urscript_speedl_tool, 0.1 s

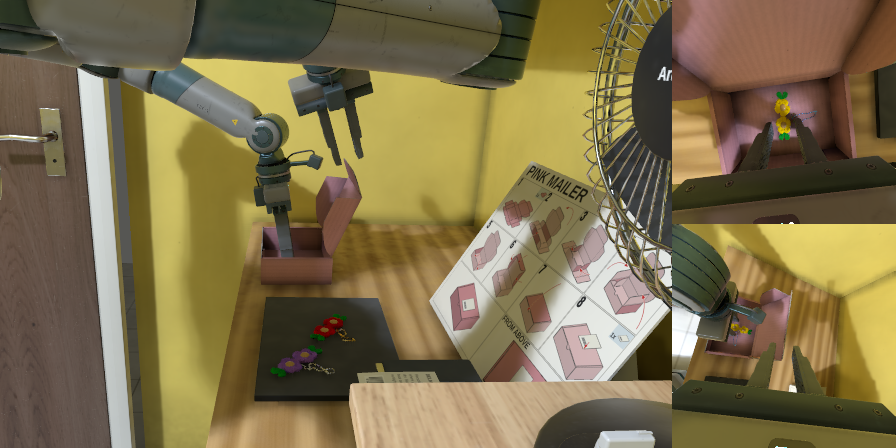R 29 167 977, 25 85 46, 93 -34 11, 30. L -79 400 1036, 17 99 1, 11 -1 -99, 40. Base. Camera 416, 1 30 96, 100 -5 0

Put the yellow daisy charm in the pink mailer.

speedl(in_tool([0.000, 0.000, 0.000, 0.00, 0.00, 0.00]), a=5) # right
rq_move(195) # right
speedl(in_tool([0.000, 0.000, 0.000, 0.00, 0.00, 0.00]), a=5) # left
rq_move(161) # left
set_base([0.000, 0.000, 0.00])
